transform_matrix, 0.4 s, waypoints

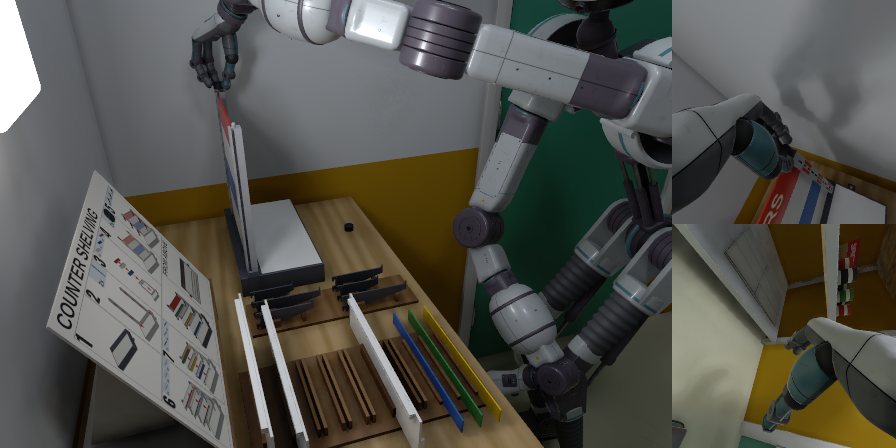R 234 -2 364, -10 -67 -73, 98 -18 3, 119, tips 21 -14 152, 30 130 154, 6 130 154. L 925 -250 1257, 5 -7 -100, -80 59 -8, 20, tips 21 -37 153, 34 -78 154, 9 -78 154. Base. Camera 838 1021 1534, -13 -87 -48, -99 16 -3
right matrix: 0.147 0.984 -0.100 0.234 0.719 -0.176 -0.672 -0.002 -0.679 0.028 -0.734 0.364; gripper: 0.119; thumb: 0.021 -0.014 0.152; index: 0.030 0.130 0.154; middle: 0.006 0.130 0.154
left matrix: -0.596 -0.802 0.048 0.925 -0.803 0.592 -0.070 -0.250 0.028 -0.081 -0.996 1.257; gripper: 0.020; thumb: 0.021 -0.037 0.153; index: 0.034 -0.078 0.154; middle: 0.009 -0.078 0.154
base: 0.000 0.000 0.000

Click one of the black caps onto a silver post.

right matrix: 0.148 0.984 -0.099 0.234 0.719 -0.176 -0.672 -0.002 -0.679 0.028 -0.734 0.364; middle: 0.006 0.130 0.155
left matrix: -0.596 -0.801 0.049 0.924 -0.803 0.593 -0.070 -0.248 0.027 -0.081 -0.996 1.271; index: 0.034 -0.077 0.154
